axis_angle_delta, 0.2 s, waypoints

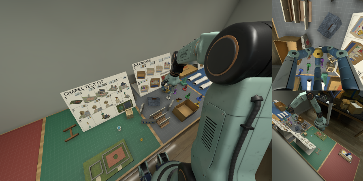R 423 -168 165, -1 0 -100, 98 -21 -1, 23, tips 0 -18 146, 18 11 146, -17 10 146. Base. Camera 51 187 656, 66 -19 -73, -28 -96 0

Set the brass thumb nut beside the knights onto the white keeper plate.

position: 0.0 0.0 0.0; gripper: 0.8; thumb: 0.0 0.9 -0.4; index: -1.1 -0.6 -0.5; middle: 1.1 -0.7 -0.5
base: 0.0 0.5 0.7
